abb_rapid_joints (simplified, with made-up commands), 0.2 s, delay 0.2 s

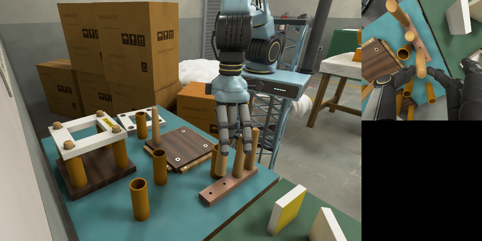R joints 14 28 30 111 -18 42 -18, 664 115 1120, 5 4 -100, 72 69 7, 21, tips 0 -25 175, 30 103 173, 0 20 177, -30 101 174. Torso joints 627. Base. Camera 1185 343 1453, -70 -53 -47, -60 80 0
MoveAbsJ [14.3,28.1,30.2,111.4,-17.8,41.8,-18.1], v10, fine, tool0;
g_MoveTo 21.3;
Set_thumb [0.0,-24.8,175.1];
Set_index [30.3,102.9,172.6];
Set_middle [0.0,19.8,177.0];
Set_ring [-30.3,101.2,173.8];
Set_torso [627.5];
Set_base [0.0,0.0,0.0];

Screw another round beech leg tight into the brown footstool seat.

MoveAbsJ [27.6,32.0,41.0,109.0,-23.3,46.9,-55.2], v300, fine, tool0;
g_MoveTo 6.8;
Set_thumb [0.0,-12.3,170.6];
Set_index [30.3,94.9,175.8];
Set_middle [0.0,0.7,169.6];
Set_ring [-30.3,97.3,175.5];
Set_base [-0.2,0.0,0.0];
